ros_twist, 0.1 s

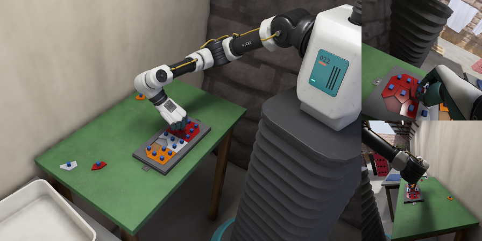R 257 -389 924, -24 -3 -97, -25 97 3, 2, tips 16 34 124, 16 57 126, 6 45 64, -10 42 57, -22 41 53. Base. Camera 825 344 1726, -47 -61 -64, -81 59 3

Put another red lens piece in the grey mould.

twist: {linear: {x: 0.000, y: 0.004, z: -0.047}, angular: {x: -0.01, y: 0.04, z: 0.01}}
gripper: {position: 0.000}
thumb: {thumb_x: 0.000, thumb_y: -0.012, thumb_z: 0.010}
index: {index_x: 0.000, index_y: 0.010, index_z: 0.010}
middle: {middle_x: 0.000, middle_y: 0.000, middle_z: 0.000}
ring: {ring_x: 0.000, ring_y: 0.000, ring_z: 0.000}
little: {little_x: 0.000, little_y: 0.000, little_z: 0.000}
cmd_vel: {linear: {x: 0.000, y: 0.000}, angular: {z: 0.00}}
